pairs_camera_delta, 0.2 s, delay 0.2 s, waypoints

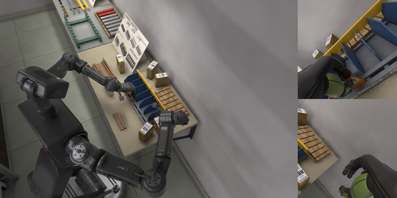R 152 133 1224, -1 58 82, 73 -55 40, 26, tips 15 26 125, 24 67 125, 6 67 125, -10 40 66, -22 39 59. L -125 -25 1563, 3 48 88, -88 44 -20, 0, tips 15 -39 125, 24 -55 125, 6 -54 126, -10 -42 56, -22 -42 51. Base. Camera 1326, 1 -59 -81

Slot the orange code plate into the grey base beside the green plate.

R: position x=+0 y=-1 z=+0 rotation rx=-0.1 ry=+0.0 rz=+0.0 grip=+1 thumb thumb_x=+0 thumb_y=+0 thumb_z=+0 index index_x=+0 index_y=+1 index_z=+0 middle middle_x=+0 middle_y=+0 middle_z=+0 ring ring_x=+0 ring_y=+0 ring_z=+0 little little_x=+1 little_y=+0 little_z=-1 | L: position x=+4 y=+17 z=+10 rotation rx=+7.2 ry=-2.2 rz=+3.9 grip=-1 thumb thumb_x=+1 thumb_y=-14 thumb_z=-6 index index_x=-2 index_y=+6 index_z=-2 middle middle_x=-1 middle_y=+8 middle_z=-4 ring ring_x=+0 ring_y=+1 ring_z=+1 little little_x=+0 little_y=+0 little_z=+0 | base forward=+0 left=+0 turn_left=+0.0
